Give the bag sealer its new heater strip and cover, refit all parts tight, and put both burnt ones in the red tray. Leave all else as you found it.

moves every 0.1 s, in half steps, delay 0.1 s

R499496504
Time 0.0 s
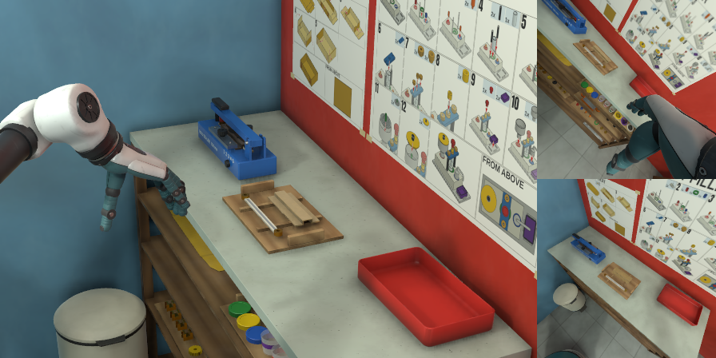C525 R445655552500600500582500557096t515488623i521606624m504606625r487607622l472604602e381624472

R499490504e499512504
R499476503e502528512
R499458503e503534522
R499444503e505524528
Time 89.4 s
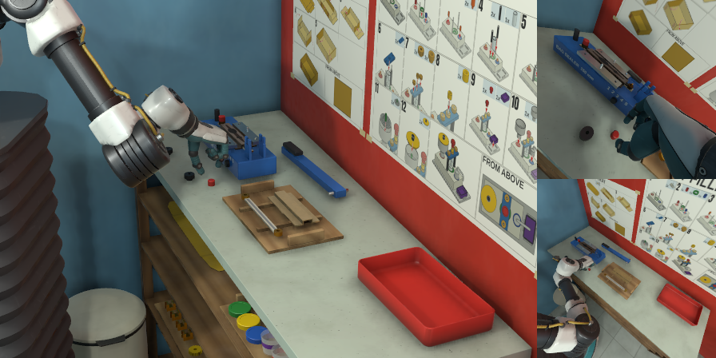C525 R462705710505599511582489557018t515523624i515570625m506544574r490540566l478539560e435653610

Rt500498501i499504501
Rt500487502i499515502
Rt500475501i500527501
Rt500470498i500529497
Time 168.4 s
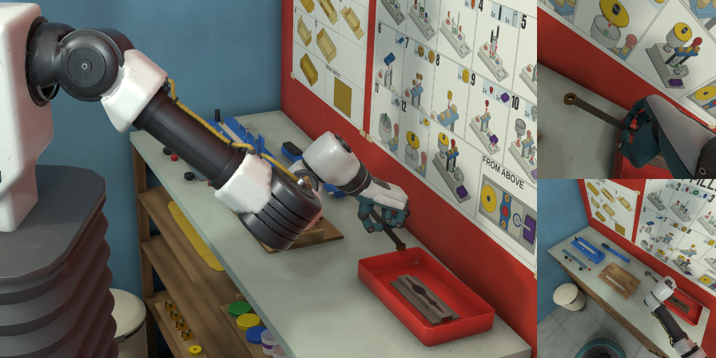C525 R554699613511599506597488520001t519535606i520556608m506545563r490543556l478542551e500642528

B457478500
B460479500
B462481501
B465483501
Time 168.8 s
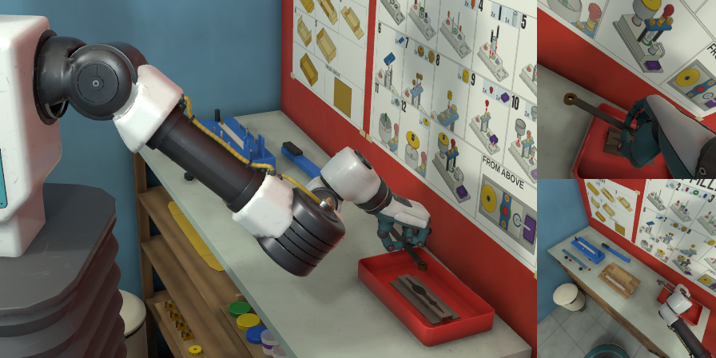C525 R561699596511599506597488520001t519535606i520556608m506545563r490543556l478542551e506642511

B468484500
B472485500
B475487500
B478489500
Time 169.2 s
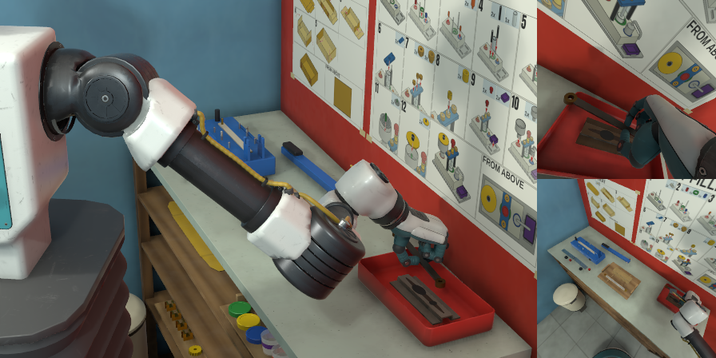C525 R566699583511599506597488520001t519535606i520556608m506545563r490543556l478542551e511642499

B482491500
B486493500
B490495500
B494497500
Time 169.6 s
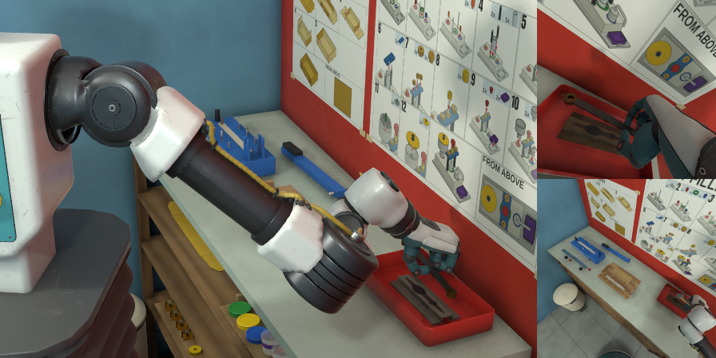C525 R568699577511599506597488520001t519535606i520556608m506545563r490543556l478542551e514642492

hold
hold
hold
hold
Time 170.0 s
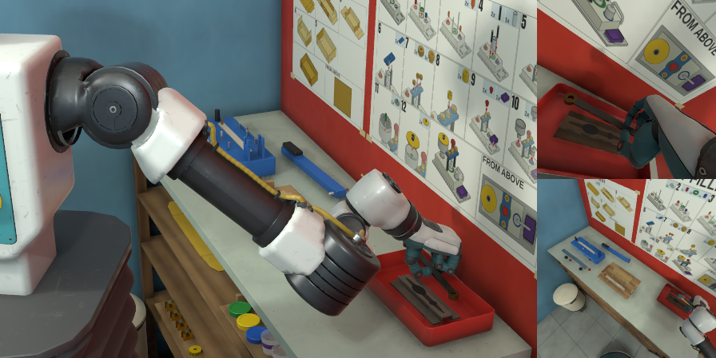C525 R568699576511599506597488520001t519535606i520556608m506545563r490543556l478542551e514642491

hold
hold
R497512505498496501500
R497530509499490503500
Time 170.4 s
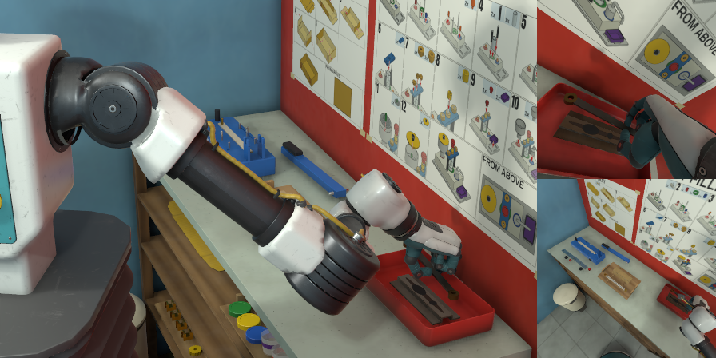C525 R569700576511599506597489521001t519535606i520556608m506545563r490543556l478542551e514643492

R498548513497488503500
R498550513497486503500
R498544513497488503500
R499536509499492503500
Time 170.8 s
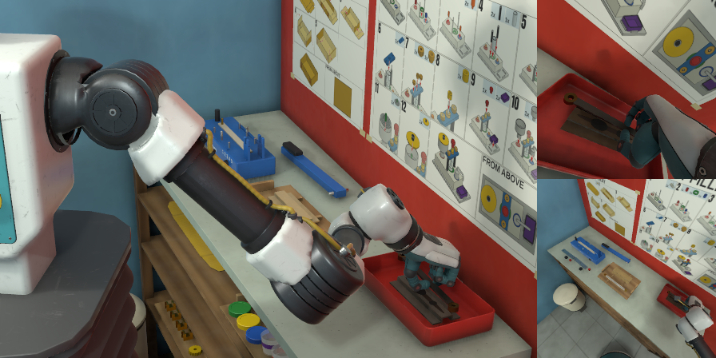C525 R568709579508600504595492529001t519535606i520556608m506545563r490543556l478542551e508649496

R499528504
R496522501500498500500
R496512501
hold
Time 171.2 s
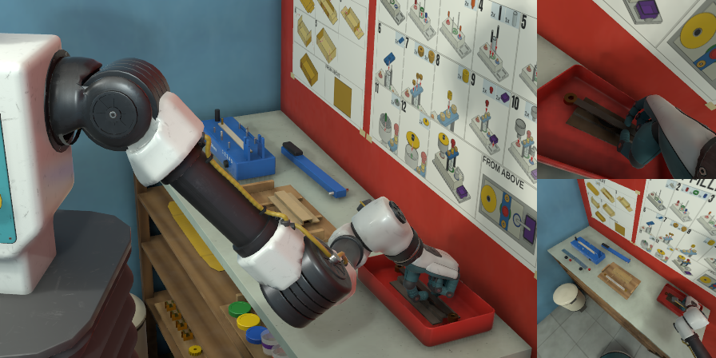C525 R568714580507600504595492531001t519535606i520556608m506545563r490543556l478542551e506652498

hold
hold
Rt502507497i500493496
Rt501502499i500498499
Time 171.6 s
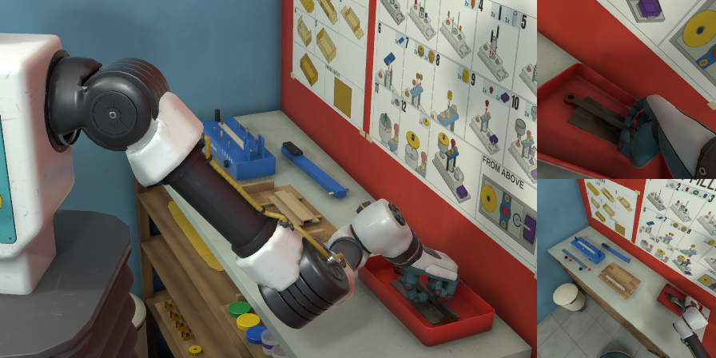C525 R568715580507600504595492531001t519535606i520556608m506545563r490543556l478542551e505652498

Rt500499500i501501500
Rt499497501i500503500
Rt499495500i500505499
Rt498490500i498511499m500499505r500498503l501498502
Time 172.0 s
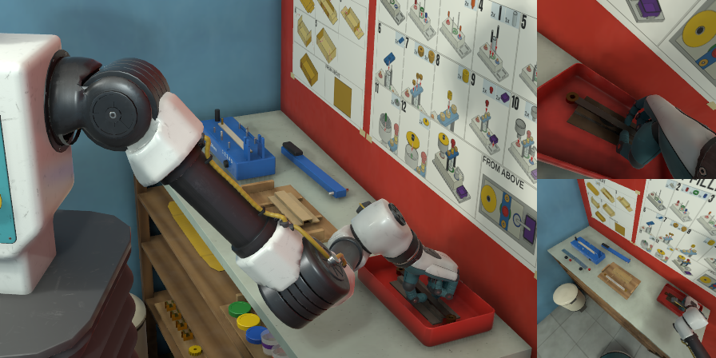C525 R568714580507600504595492531006t519531607i520560608m506545563r490543556l478542551e505652498

Rt498493500i498508500m500498507r500499503l500499503
Rt499498500m500498507r500498506l501498505
Rm500500506r500499504
Rm500501504l500500502
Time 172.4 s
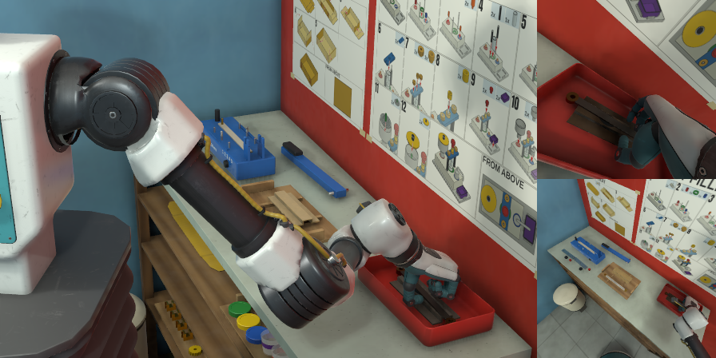C525 R568714580507600504595492531014t518526606i518568608m506543571r490541562l479540556e505652498

Rm500501503r500500502l500500502
Ri499500500r500500502
Rr500500502l500500502
Rr500500502l500500502
R499486498
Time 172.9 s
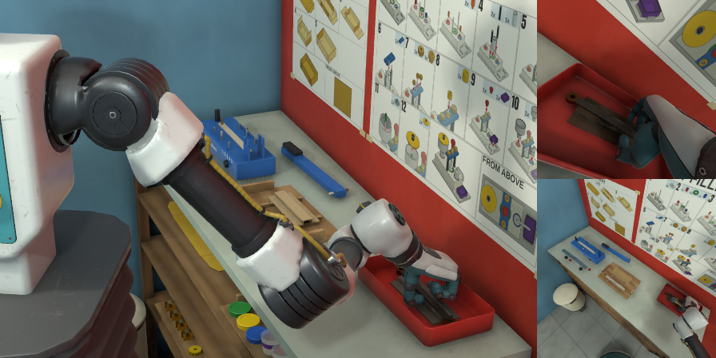C525 R568714580507600504595492531014t518526606i517568608m506543574r490541565l478540559e505652498

R499466498r500499501
R495448497
R484442497
R464454486
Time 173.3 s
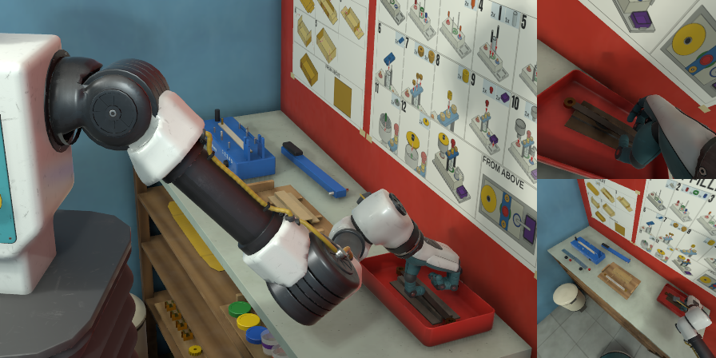C525 R568707579507600504595492531014t518526606i517568608m506544574r490540566l478540559e510648495

R437472474
R412488463
R398492459
R396494458
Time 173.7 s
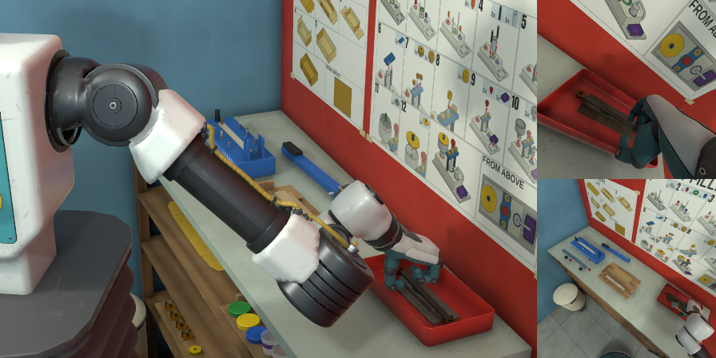C525 R554704573507600504595492531014t518526606i517568608m506544574r490540566l478540559e511644485

R398494459
R413496465
R431496474
R455496483
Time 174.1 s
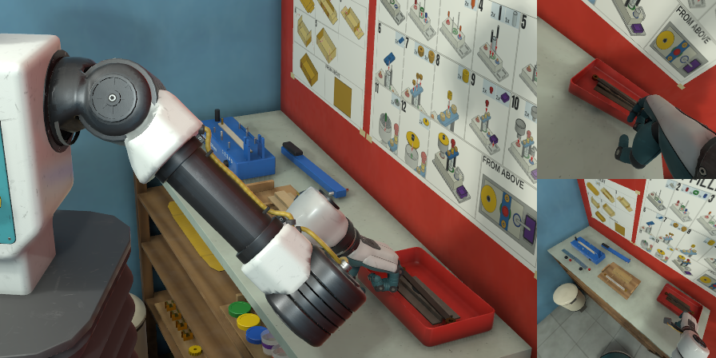C525 R537703567507600504595492531014t518526606i517568608m506544574r490540566l478540559e507645476

R477498493
hold
hold
hold
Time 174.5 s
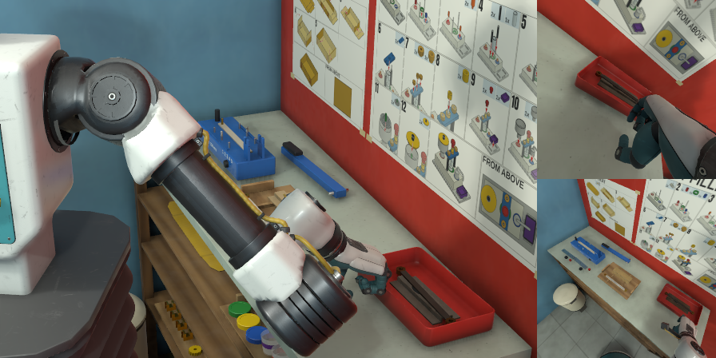C525 R535703565507600504595492531014t518526606i517568608m506544574r490540566l478540559e505646475

hold
hold
R497498503
R495498504
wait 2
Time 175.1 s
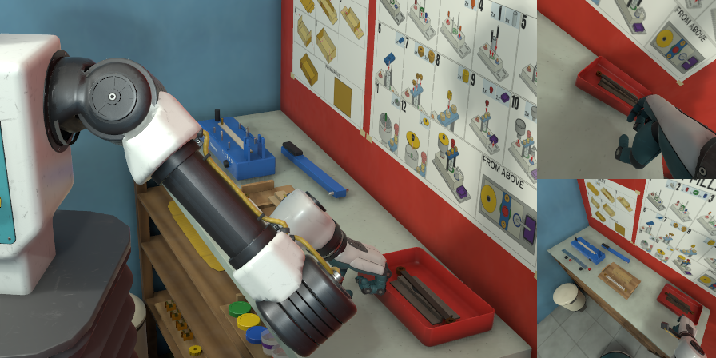C525 R534703566507600504595492531014t518526606i517568608m506544574r490540566l478540559e505647475

hold
hold
B503502500
B508505499
B515508499
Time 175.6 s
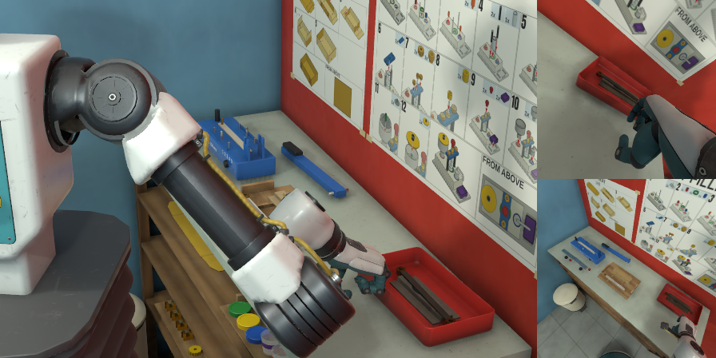C525 R534703566507600504595492531014t518526606i517568608m506544574r490540566l478540559e504647477

B521512498
B528515498
B533519497
B538521497
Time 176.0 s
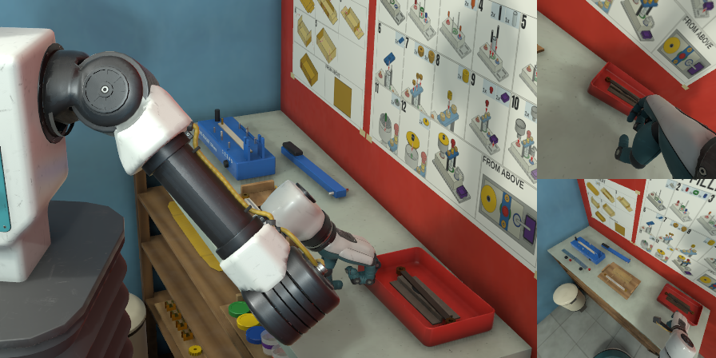C525 R530703577507600504595492530014t518526606i517568608m506544574r490540566l478540559e499648487

B542524496
B547526496
B550528495
R499498503 B553530495
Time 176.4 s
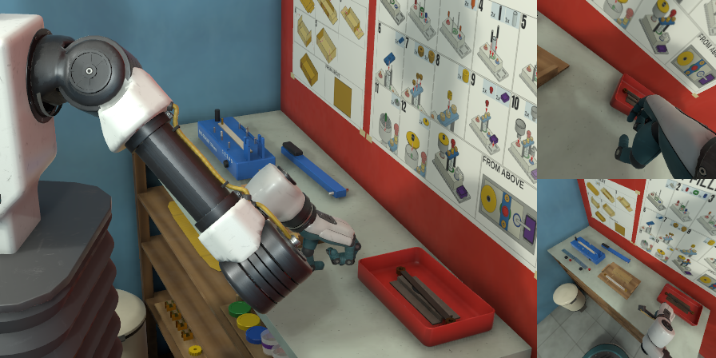C525 R522703595507600504595492529014t518526606i517568608m506544574r490540566l478540559e490647506

B555531495
B557532495
B558533495
B557533495
